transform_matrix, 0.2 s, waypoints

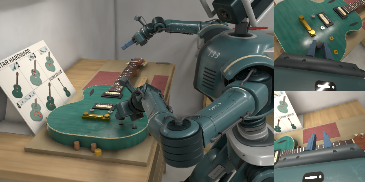R 432 -540 209, 80 -16 -57, -20 -98 0, 23. L 417 24 109, 44 -63 -64, -82 -57 0, 23. Base. Camera 357 994 616, 1 -92 -39, -100 -1 1
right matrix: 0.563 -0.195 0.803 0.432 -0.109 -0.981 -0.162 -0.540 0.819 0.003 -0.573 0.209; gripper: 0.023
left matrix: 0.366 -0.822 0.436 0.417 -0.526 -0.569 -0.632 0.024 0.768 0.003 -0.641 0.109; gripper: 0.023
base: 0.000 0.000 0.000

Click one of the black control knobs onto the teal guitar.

left matrix: 0.366 -0.822 0.436 0.417 -0.526 -0.569 -0.632 0.024 0.768 0.002 -0.641 0.108; gripper: 0.000
